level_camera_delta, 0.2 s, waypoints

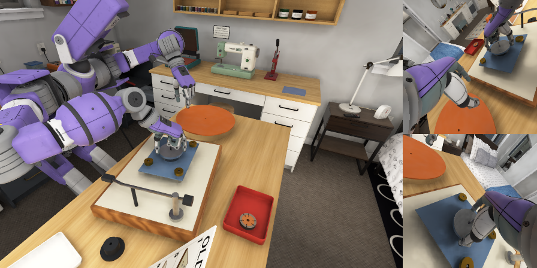R -86 445 554, 0 100 0, 98 0 18, 50, tips 15 2 125, 15 89 126, 7 45 63, -10 43 56. L -61 371 769, 0 100 0, -65 0 76, 32, tips 16 -14 124, 15 -79 126, 6 -44 74, -10 -40 66. Base. Camera 1423, 2 56 83, 100 -3 0

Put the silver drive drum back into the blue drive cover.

R500500500500500500504t500497500i500503500m500500500r500500500 L500500500500500500501t501500500i500500500m500500500r500500500 B500500500
